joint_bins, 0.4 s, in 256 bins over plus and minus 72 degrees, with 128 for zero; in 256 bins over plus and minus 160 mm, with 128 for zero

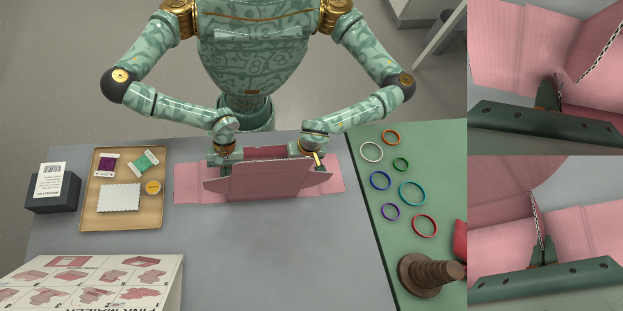R joints 108 32 -114 116 78 -81 116, 533 -123 27, 50 0 -86, 2 -100 1, 3. L joints 93 33 -90 103 117 -106 105, 483 127 20, -2 1 -100, 1 -100 -1, 0. Torso joints 259. Base. Camera 883 -135 911, -44 4 -89, 7 100 2

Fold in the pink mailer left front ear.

128 128 128 128 128 128 128 0 129 115 127 118 128 129 131 0 128 128 128 128
